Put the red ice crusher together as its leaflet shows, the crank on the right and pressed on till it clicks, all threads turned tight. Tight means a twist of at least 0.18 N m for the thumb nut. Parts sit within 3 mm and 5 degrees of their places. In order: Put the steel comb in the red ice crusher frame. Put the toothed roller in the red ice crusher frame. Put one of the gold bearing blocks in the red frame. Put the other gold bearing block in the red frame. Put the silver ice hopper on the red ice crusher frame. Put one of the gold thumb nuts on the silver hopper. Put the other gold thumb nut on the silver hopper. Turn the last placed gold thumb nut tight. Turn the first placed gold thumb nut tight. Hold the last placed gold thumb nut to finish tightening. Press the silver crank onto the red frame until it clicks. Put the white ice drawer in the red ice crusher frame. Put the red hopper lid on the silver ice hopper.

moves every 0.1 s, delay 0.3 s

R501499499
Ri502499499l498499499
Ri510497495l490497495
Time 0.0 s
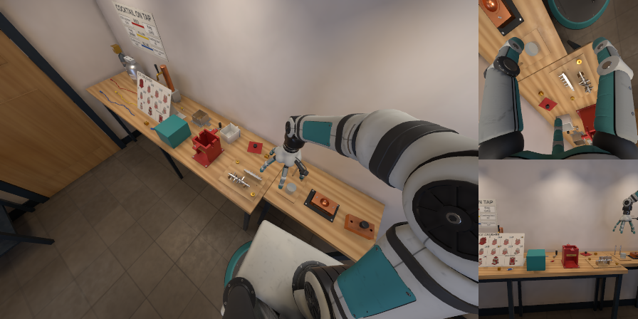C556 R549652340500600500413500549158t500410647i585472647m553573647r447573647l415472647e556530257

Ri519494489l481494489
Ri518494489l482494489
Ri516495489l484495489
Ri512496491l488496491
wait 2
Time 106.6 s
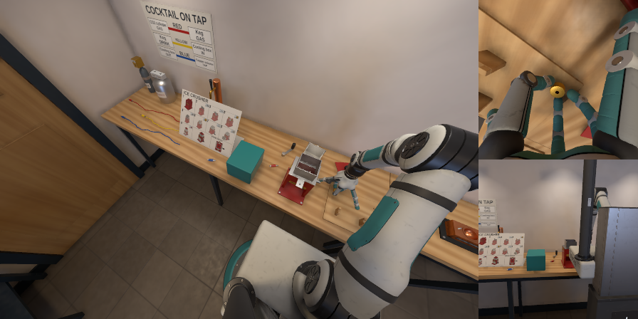C556 R634703335503599490571505571023t500481647i613463629m512516647r488516647l387463629e596560290

Rt500519488i497501502m490486490r511485489l505502505
Rt500527481i494502505m486481484r515479483l506502505
Rt500524484i494502505m487483487r513482486l506502505
Rt500524484i494502505m487482487r513481486l506502505
Rt500526483i494502505m487481486r514480485l506502505
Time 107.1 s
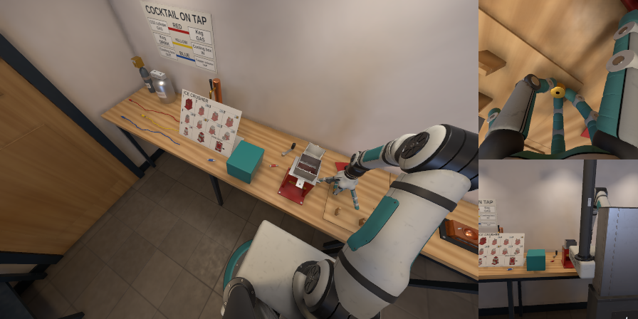C556 R634703335503599490571505571019t500483646i609465633m510514646r489515647l392465633e596560290

R501497499t500526482i494502505m486481485r514479484l506502505
R501495499i494502504l506502504
R500492499i494502504l503501502
R499487499500501500500
R499480500500502500500i495502503m487480485l503501502
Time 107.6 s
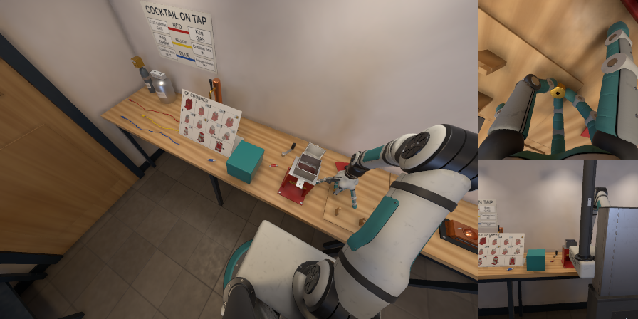C556 R634702335503599490571505571019t500483646i600468640m510514646r489515647l401468640e596559289

R498470501500505500500
R496459502500508500500
R494448503500510500500i497501501
R493441504500513501500
R493437504501514501500i497501501
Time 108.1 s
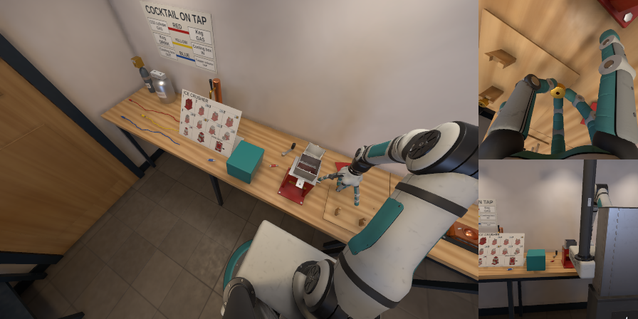C556 R632686336502599490577505564019t500483646i594470643m510514646r489515647l404469642e592552284

R493436505500514500500i497501501
R490440507500514500500
R485448511500514501500
R477460517500514501500
R468473524499514500500
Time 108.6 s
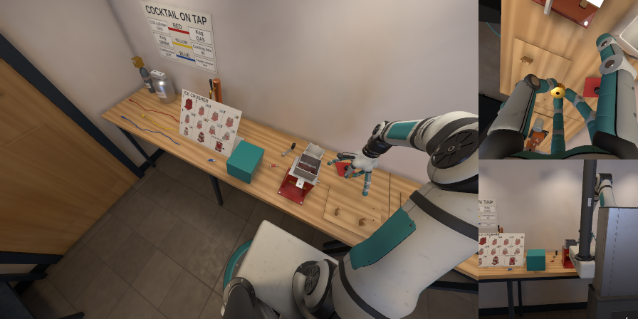C556 R628654340500600491590504543019t500483646i589471645m510514646r489515647l404469642e582540272

R459485531499514500500
R454493536500514501500
R453500535500514501500
R456504532500512501500
R464510525500510501500
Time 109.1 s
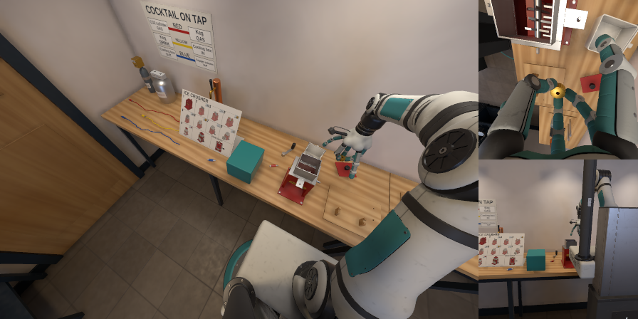C556 R610644353497599490598505520019t500483646i589471645m510514646r489515647l404469642e575539274

R475516518501507500500
R486521510501504500500
R494523504
R499520500
R500514498
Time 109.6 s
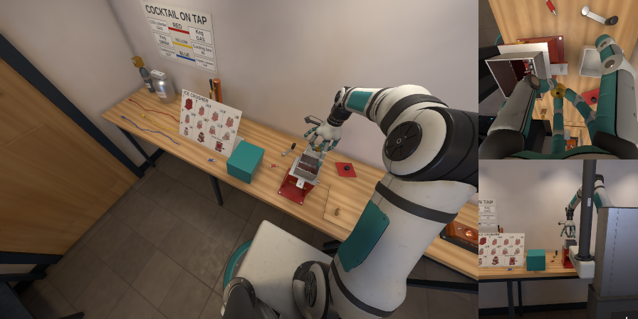C556 R593652366495599490600505504019t500483646i589471645m510514646r489515647l404469642e571544283

R500506498
hold
Rr513478484
hold
hold
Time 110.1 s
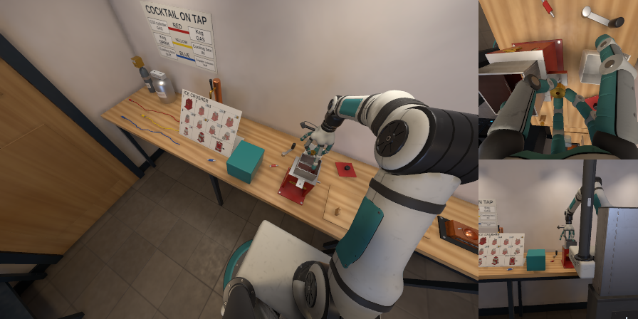C556 R592658366495599491600505504019t500483646i589471645m510514646r489515647l404469642e572546286

R501500499
R501502499499500500500
R500504500497500500500
R500504500497500499500
R500504500498500499500
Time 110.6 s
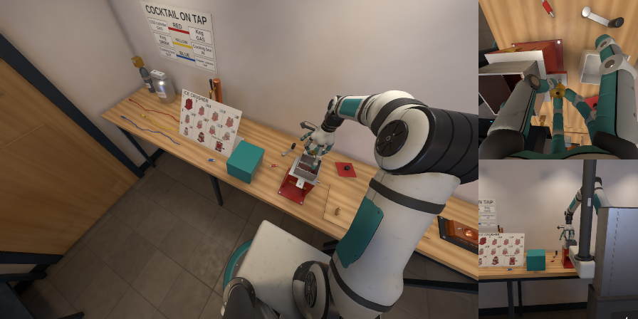C556 R593658366495599490600505504019t500483646i589471645m510514646r489515647l404469642e572546286

R500504499498500500500
R500504499499500500500
R501504499
R500504498
R500504498
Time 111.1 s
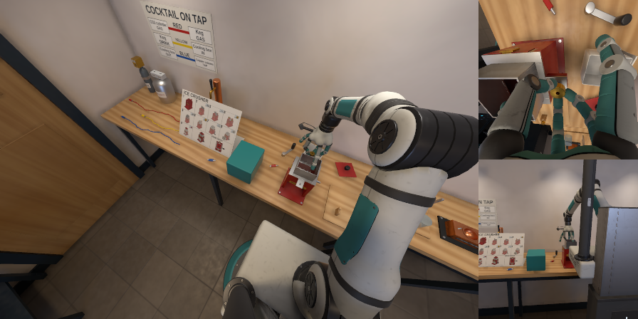C556 R592661367496599486600505504019t500483646i589471645m510514646r489515647l404469642e572549289

R500503499
hold
hold
R500499499
hold
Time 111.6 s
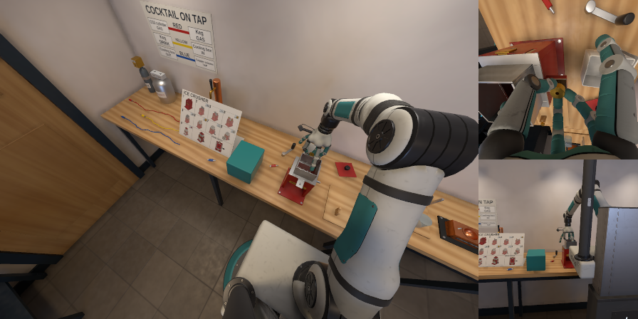C556 R592663367496599486600505504020t500483646i589471645m510514646r489515647l404469642e572549290

hold
Rm488480486r515478483
Rt500517490m493487492r509486491
Rt500503499m499498499r502497499
Rt500499500m500501500r499500500
Rr500500499
Rt500500499m500500499r500500499
Rt500499499m501500499r500500499
Rt500496500i502499499m503503500r498503500l499500499
Rt500494500i511496494m504504501r498504500l492497494
Rt500496500i516495491l490497493
Ri513496492r499501500l489496492
R501497498i512496491l491497492
R501492498i509497493l493498494
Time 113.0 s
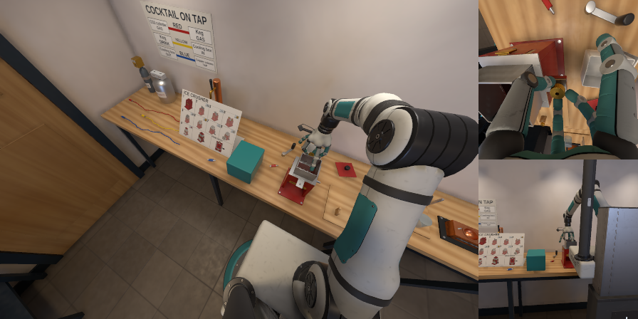C556 R592663367496599486600505504031t500476646i595469642m513519646r486519647l400467640e572549290

R501484498i507498494r501500500
R500471499
R500465499
R500469499i504499496l499500499
R501479499i504499496
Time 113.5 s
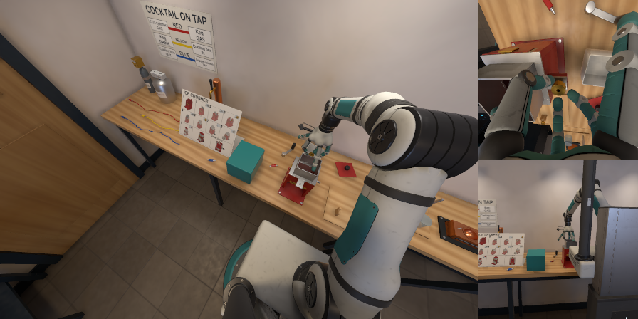C556 R593658366496599486600505504033t500476646i611464631m514520647r485520647l389464631e572547287

R501490499
Ri504498496l498499498
Ri504498496
R500499498
Rl499500499
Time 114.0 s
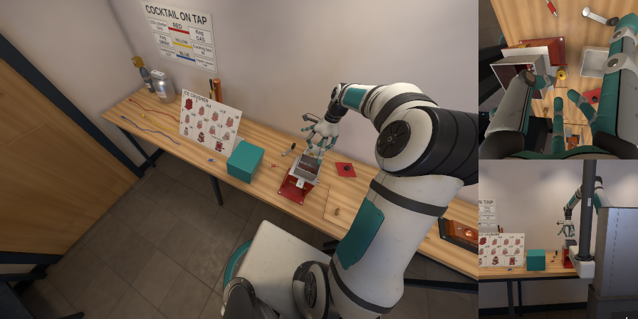C556 R593647367496599486600505504033t500476646i610465632m514520647r486520647l389464631e571545285

hold
hold
R500499498
Ri501500499l498499498
hold
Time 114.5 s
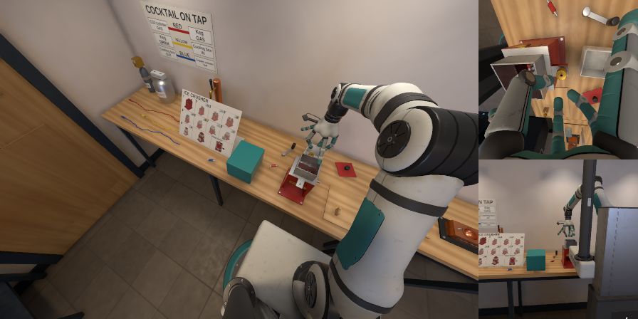C556 R592647366496599486600505504033t500476646i612463630m514520647r486520647l389464631e571545285

hold
R505499493t500497500m502502500r498502500l500500499
R512499485500501500500
R520499475501502499500l500500499
R528499466502503499500l498499498
R535498456502504499500l498499498
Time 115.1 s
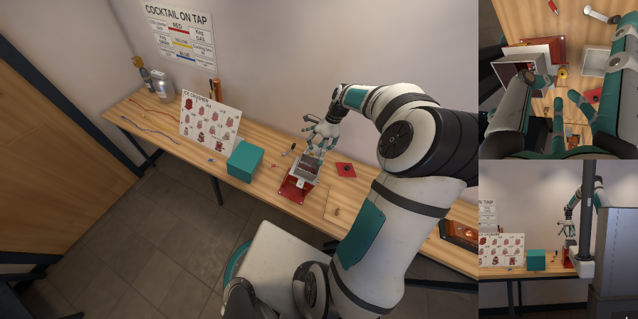C556 R595647364496599486600505503037t500474646i611464631m516521647r485521647l389464631e572544283

R540498451502504499500
R541499449502504499500l496499496
R542499449501504499500l496499496
R542499449501504499500
R541501449501505498500
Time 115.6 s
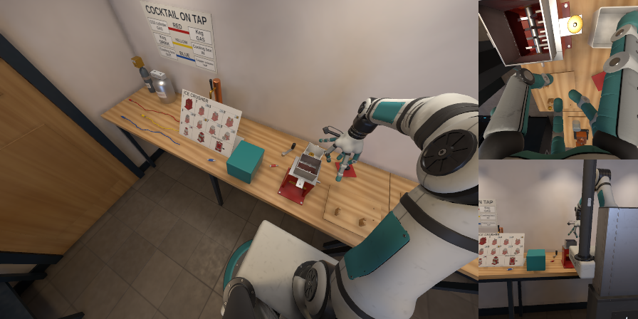C556 R615647339496599491600503496038t500473646i611464631m516522647r484522647l390464632e575536268

R540506450502505498500
R538512452502504499500
R537520454501504499500
R535528456501504499500
R533535459501504498500
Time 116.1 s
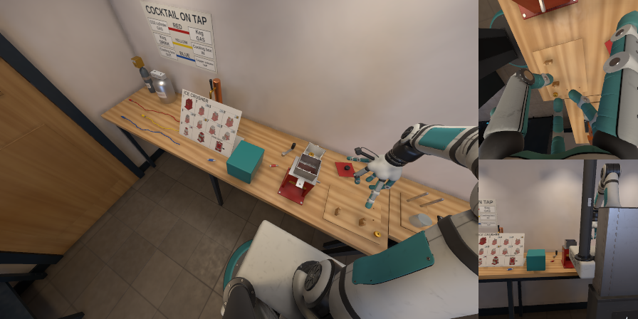C556 R635650316497600494599502488038t500473646i611464631m516522647r484522647l390464632e578533257

R532539460502505498500
R532541460502505498500
R531540460502504499500
R528536465501503499500
R524530470501503499500
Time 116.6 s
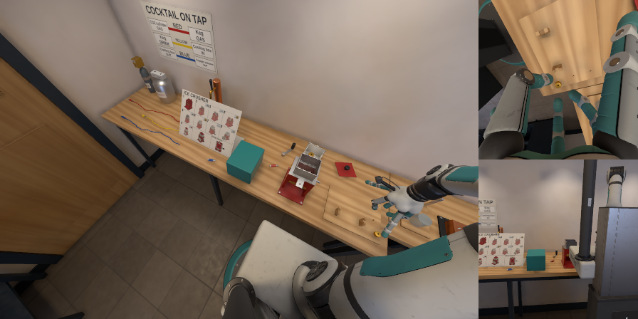C556 R654671292499600498598501479039t500473646i611464631m516522647r484522647l390464632e591537255

R517522479501503498500
R511514486
R505506493
hold
hold
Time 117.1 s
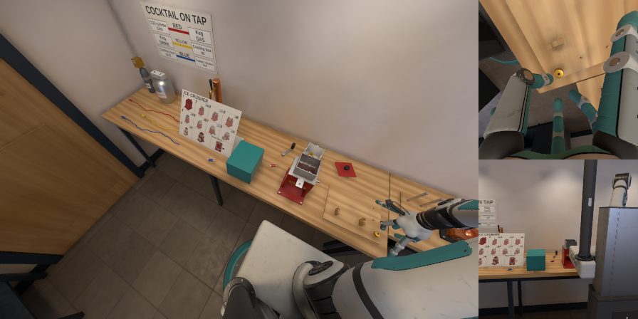C556 R664683281500600500597500475039t500473646i611464631m516522647r484522647l390464632e603543254

hold
hold
hold
R499499501
hold
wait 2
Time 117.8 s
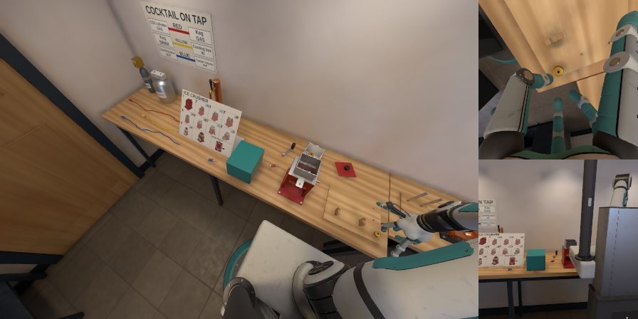C556 R665684280500600500597500475039t500473646i611464631m516522647r484522647l390464632e604544254

R499508499
R499519499
R499530500
R499535500501501500500
R498531500
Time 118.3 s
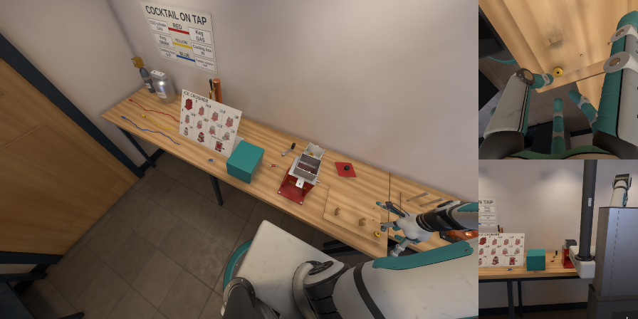C556 R664688281500600500597500475039t500473646i611464631m516522647r484522647l390464632e606545255

R498522499
R499513499
R499507499500500500500
hold
R499500500
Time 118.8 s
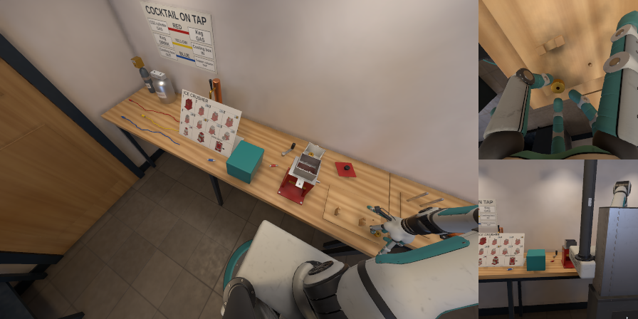C556 R664702281500600500597500474039t500473646i611464631m516522647r484522647l390464632e614553259

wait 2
Rt500501500m499499500r502498500l497499497
Rt500505500m497496500r504495500
Rt500508500m495493500r505493500
Rt500510501m493491500
Rt500504500m497495499r504495499
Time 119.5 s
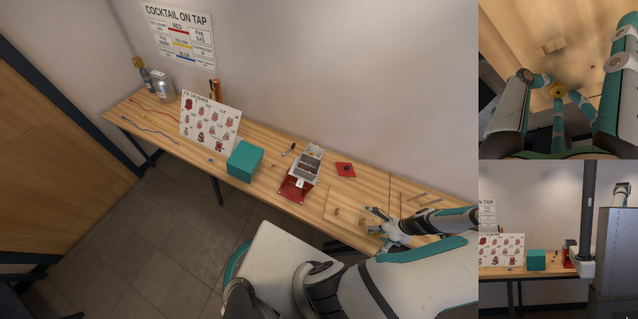C556 R664703281500600500597500474037t500473646i611464631m516522647r485521647l390464632e614554259

Rm498497500r503495500
Rt500514492i500500499m492490493r508489493l499500499
Rt500526483i497501502m486481485r514481485l502501501
Ri494502505l505502504
Rt500521487i494502505m489486489r511485489l506502505
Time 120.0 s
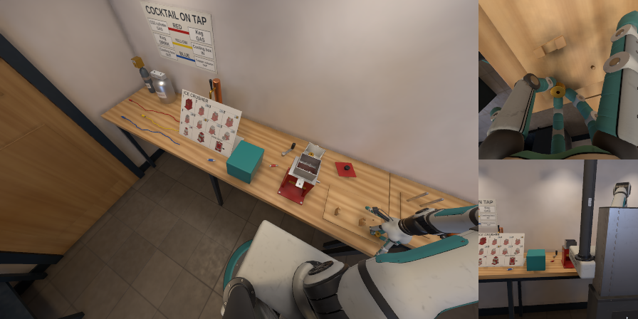C556 R664703281500600500597500474022t500480647i611464631m512515647r489515648l390464632e614554259

Ri496501503r510485489l504501503
R500497499t500521487l502500501
R500496499t500521486i499500501m488485489r511484488
R499493499t500522486l502501501
R498490500m488484489r511483488l504502503
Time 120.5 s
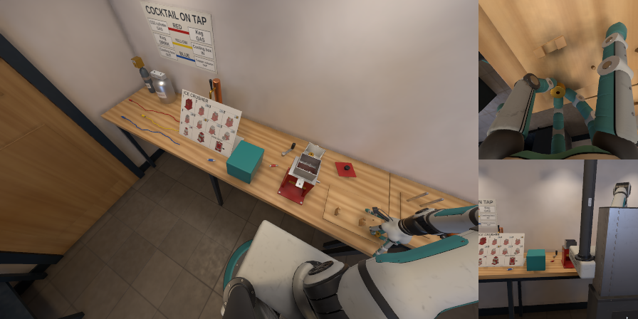C556 R664703281500600500597500474019t500482646i601467639m511514646r490514646l399467639e614554259

R495484502t500522485m488484488r512482487l505502503
R490477505500501500500t500524484i499500500m487482487r513481486
R481467508500502500500t500527481m485480484r514479483
R474459512500503500500t500529478i498501501m483478481r516477480l502501501
R468453515500504500500t500530477i495502503m482477480r517475479l503501501
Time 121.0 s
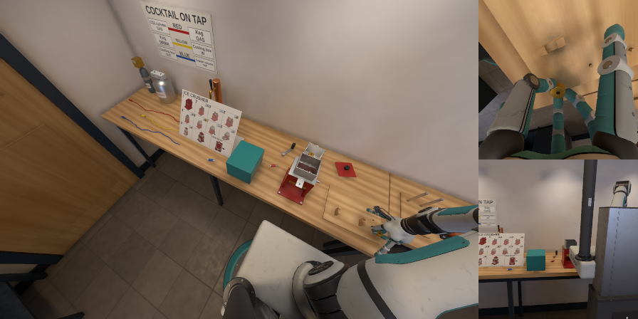C556 R663697281500600500597500474019t500483646i600467640m511514646r490514646l404469642e609549258

R465449517500505500500i495502503
R464448518500505501500t500531476i495502503m482476479r517475478l503501501
R463448518500505501500m482475479r517474478l503501501
R463448518500505501500i497501501
R463450518500505501500
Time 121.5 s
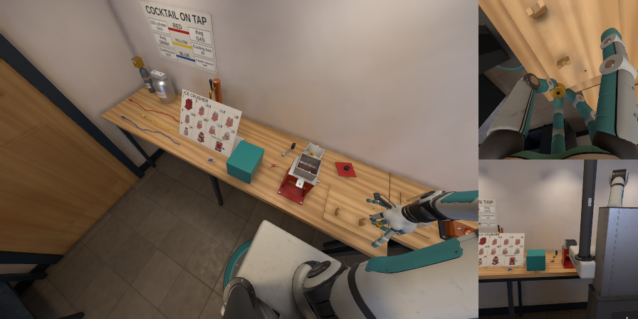C556 R648674289501600500595499467019t500483645i595469643m510515646r490514646l408471644e586535253

R461456519500505501500
R457465521500505501500i498501501
R452477524500505501500
R447487527500504501500
R444494529500504501500
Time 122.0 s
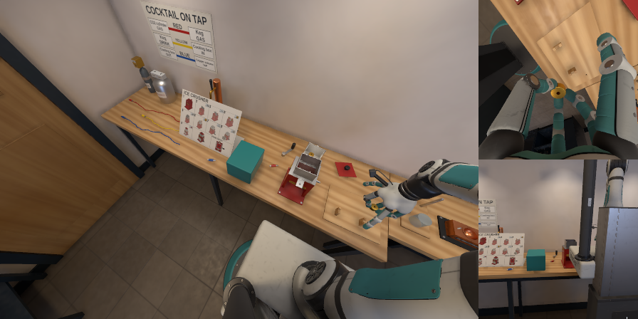C556 R627649299501600500591499459019t500483645i591471644m510515646r490514646l411471645e564528241

R443498529501505501500
R442500529501505501500
R442500529500505501500
R445502528500504501500
R451505526501504501500
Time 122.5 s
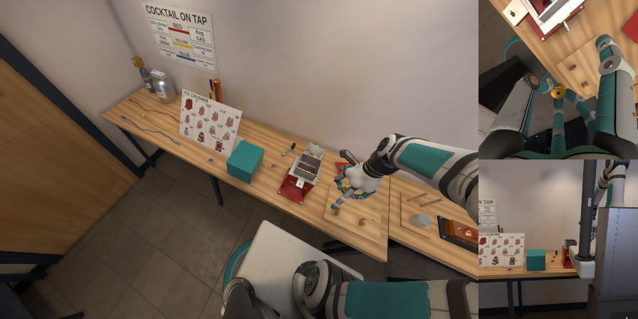C556 R599644314501600500587499451019t500483645i589471645m510515646r490514646l411471645e559527237

R462512520501503501500
R474520513501502501500
R487524506
R495524502500501501500
R499519500
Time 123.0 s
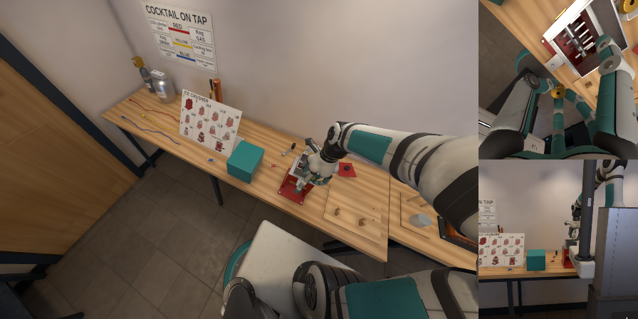C556 R573648327501600500584499445019t500483645i589471645m510514646r490514646l411471645e559528245

R500512499t500529478i499500500m484476480r515475479
R501504499t500526481m486478483r513477482l501500501
Rt500523486m488481487r511480486
R501499499t500523485m487481486
hold
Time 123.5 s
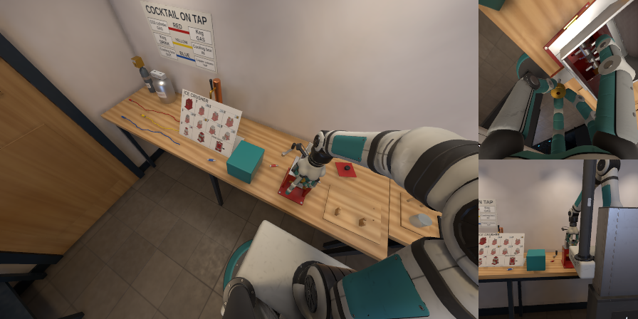C556 R571658328500600499583499444019t500483645i589471645m511514646r490514646l411471645e560529251

hold
hold
Rm487482487l499500499
R501499498
hold
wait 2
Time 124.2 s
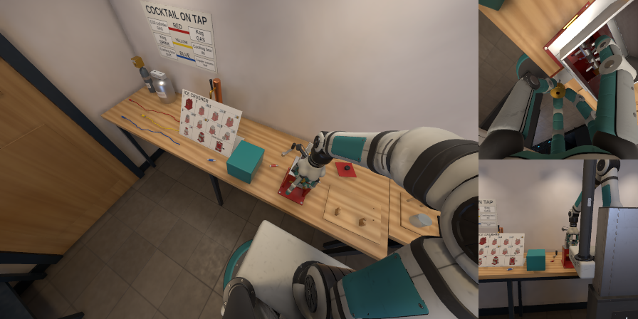C556 R571658328500600500583500444019t500483646i588471645m511514646r490514646l411471645e560529251

R501500499
R501502500
R501504500
R501504500
R501504499
R501505499
R501505499
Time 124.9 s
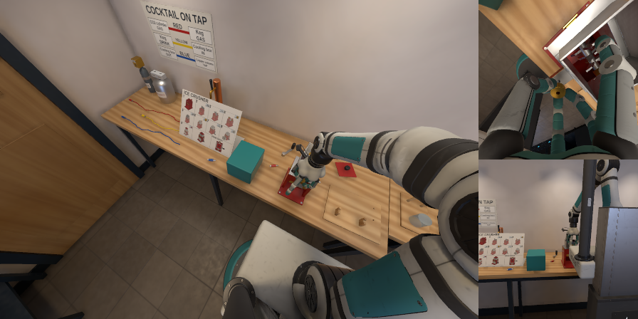C556 R571659328500600500583500444019t500483646i588471645m511514646r490514646l411471645e560529252

R501505499
R500504499500500500500t500523485m487483487r512481486
R500504499
hold
R500501499
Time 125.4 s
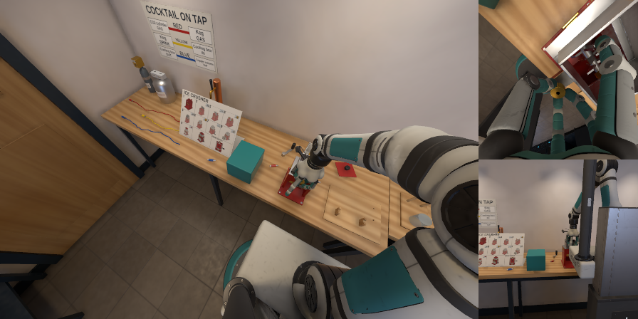C556 R572662328500600500583500444019t500483646i588471645m511514646r489514646l411471645e561530255

Rt500526482i501500500m485480484r515478483
Rt500528479m484478482r516476480
Rt500531476m482475479r518474477
Rt500517490m490487491r510486490
Rt500499500i499500500m500499500r500499500
Rm501500500r499500500
Rt500499500m501500500
Rt500499500m500500499r500500499
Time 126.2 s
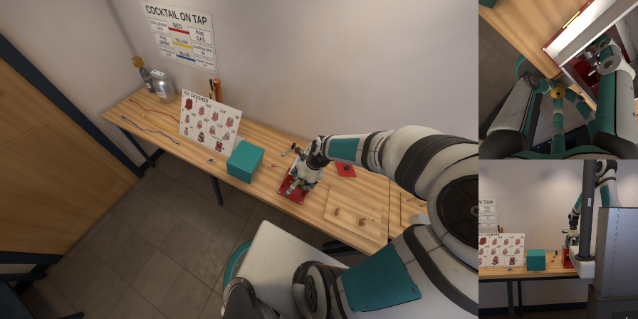C556 R571663328500600499583499444021t500483645i589471645m511515646r489515647l411471645e560530256

R501500499t500499500i502499499m500501499r500501499l498499499
Rt500496500m502503499r498503499
Rm502503500
Rt500498500
Ri510497495l490497495
R500496499t500499501i513496492r500501501l485495491
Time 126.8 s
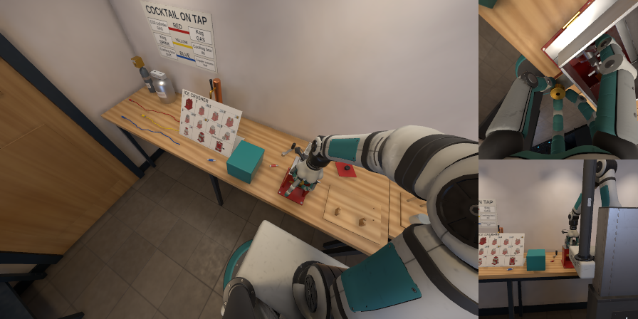C556 R572663328500600499583499445029t500478646i590471644m513518646r486518646l409471644e561530256

R500491499i513496492l485495490
R500481499t500499501i512496491l488496491
R501468499t500499500i509497493l492497493
R501465498i507498494l495498495
R500471499i505498496l497499497
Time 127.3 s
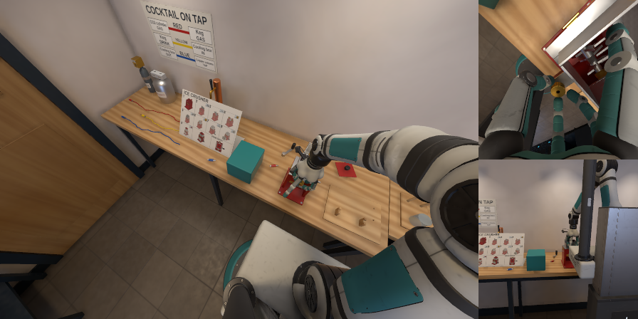C556 R571659328500600499583499444032t500476647i605466636m514519646r486520647l393465634e560529253

R500482499
hold
R501498499
hold
hold
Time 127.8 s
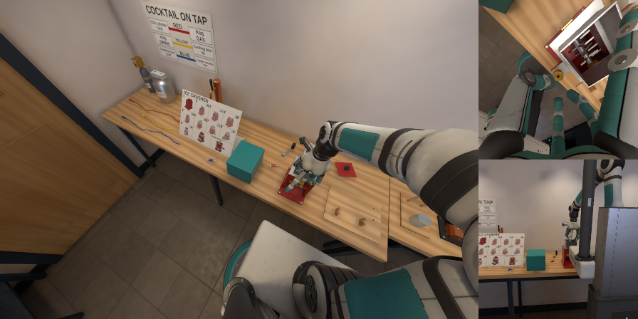C556 R571647328500600500583500444032t500476647i613463629m514519646r486520647l387463629e559528245

Rt500510500i499501500m494492500r506492500l505502504
Ri487505511l518506513
Ri483506512m495493500l520506514
Ri480506513m498497500l521507512
Ri479507511l521507510
Ri478507509l522507508
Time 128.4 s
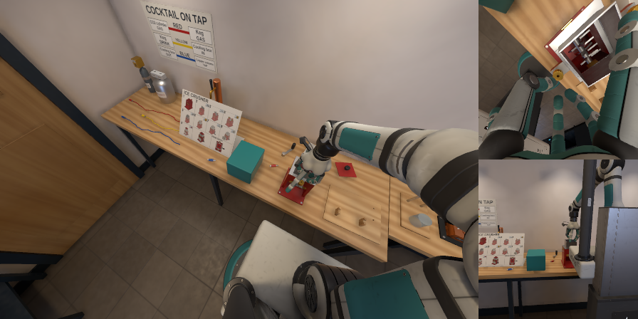C556 R572647328500600499583499444017t500484647i607466635m509513647r490514647l397467637e559528245

Ri478507508l522507506
Ri477507506l523507504
Ri477507504l523507503
Ri477507502l522507501
Ri477508500l520507500
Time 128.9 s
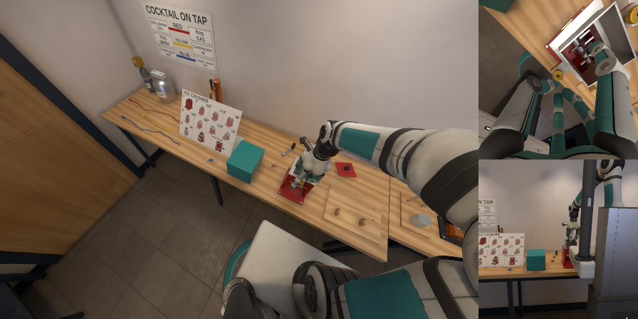C556 R571647328500600499583499445013t500486647i574476651m508512647r492512647l430477651e559528245

Ri477508498l519506499
R501499499500499500500i479507497l517506498
R501499499500494500500i481506497l517506498
R500500499500488500500i483505497l516505497
R500500499500480500500i484505496l515505497
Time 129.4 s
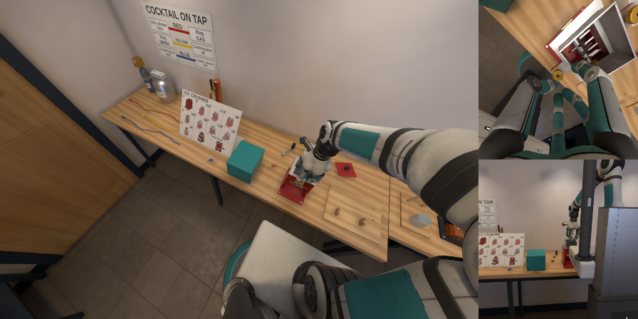C556 R572647328500600499584499445013t500486647i536488652m508512647r492512647l464488652e559528245

R500500499501473499500i488504496l513504496
R501500498501468499500
R501500498501467500500
R501499499500467500500
R500499499500467499500
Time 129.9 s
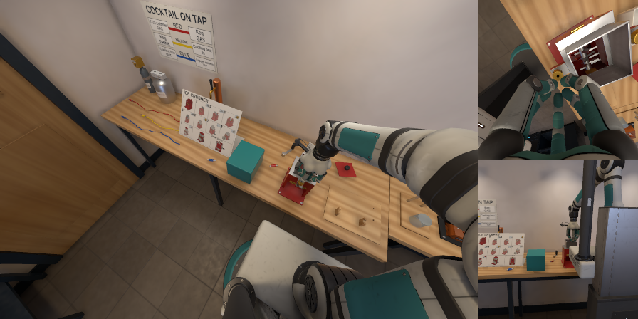C556 R571647328501600500597499476013t500485647i516495647m508512647r492512647l483495648e559528244

R500500498501466499500
R500500498501466499500
R501500498500467499500
R501500499500467499500
R500500499500467499500
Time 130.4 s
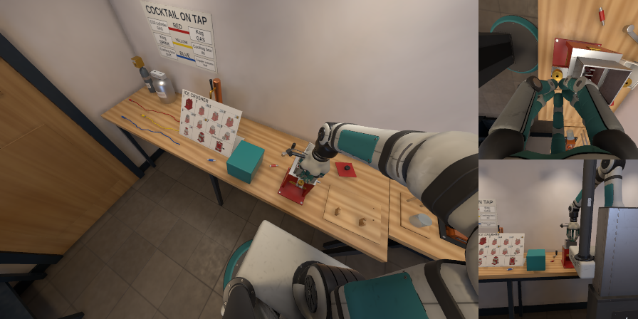C556 R571648328502600502593497537013t500486647i514495647m508512647r492512647l486495647e559528243

R500500499500467498500
R500500498500467498500
R501500498500467498500
R501500499500467498500
R500500499500467498500
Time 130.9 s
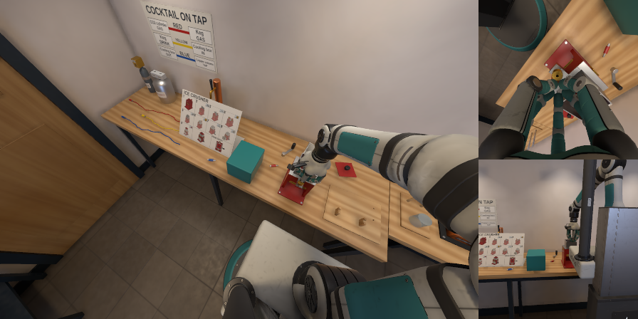C556 R571648328503600504549495587013t500486647i514495647m508512647r492512647l486495647e558528242

R500500498500467498500
R501500498500467498500
R501500498500467498500
R501500499499467498500
R500500499499466497500
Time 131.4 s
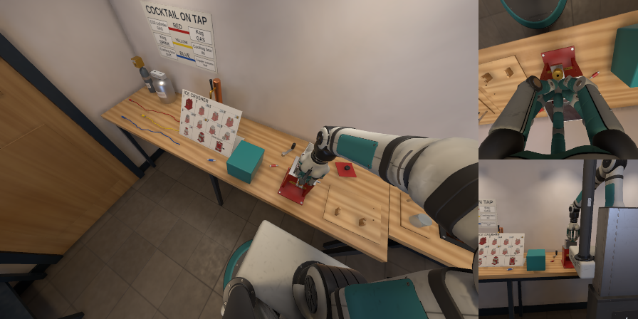C556 R571648328504600506490495599013t500486647i514495647m508512647r492512647l486495647e558528241

R500500499500466497500
R500499499500467497500
R501499498499467497500
R501500498499467497500
R501501499499467497500
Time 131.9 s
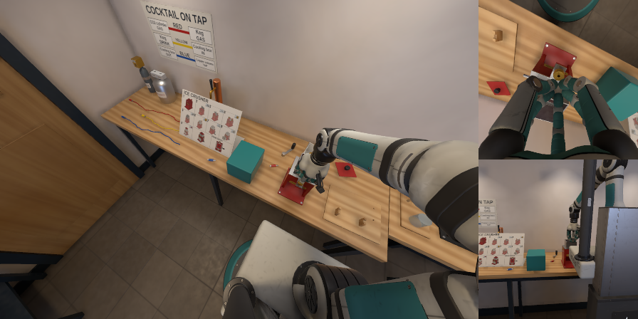C556 R571649328505600508433498575013t500486647i514495647m508512647r492512647l486495647e558528240

R500501499499467497500
R500500499499467497500
R500500498500467496500
R501500498500467496500
R500500498499467496500
